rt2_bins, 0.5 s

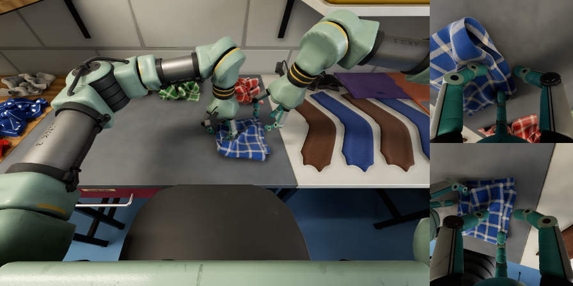R 475 -163 860, 16 23 -96, -39 -88 -27, 49, tips 0 -33 147, 28 16 146, -28 16 147. L 477 -25 799, 0 0 -100, -7 100 0, 56, tips 0 34 147, 31 -18 147, -33 -19 147. Base. Head 0 52. Camera 101 -1 1207, 62 0 -79, 0 -100 0

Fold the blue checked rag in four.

0 128 128 128 128 128 128 166 128 128 128 128 128 128 128 128 128 130 136 148 128 129 121 160 128 128 128 128 128 128 130 129 127 128 128 128 128 128
